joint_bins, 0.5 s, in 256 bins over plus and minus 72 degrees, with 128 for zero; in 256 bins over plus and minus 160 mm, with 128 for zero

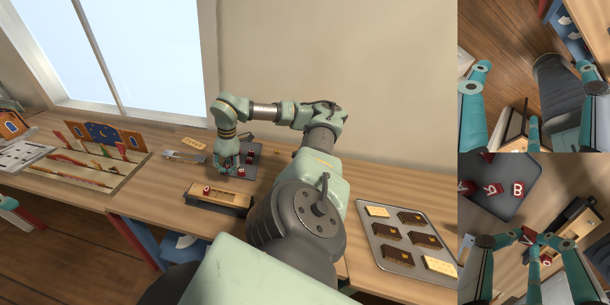R joints 110 98 -105 127 -129 117 60, 280 -476 106, 0 0 -100, -34 94 0, 20, tips 0 -30 147, 10 7 146, -9 7 146. L joints 119 16 -90 90 -104 121 -55, 451 29 318, 0 0 -100, 0 -100 0, 142, tips 0 82 147, 71 -41 147, -71 -41 147. Torso joints 349. Base. Head -62 39. Camera 64 -78 555, 36 -68 -64, -89 -47 0

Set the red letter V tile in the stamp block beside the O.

122 112 127 143 134 115 169 8 128 128 128 128 128 128 128 128 128 128 128 128 128 128 128 128 255 128 128 128 128 128 128 128 128 128 128 128 128 128 128 128
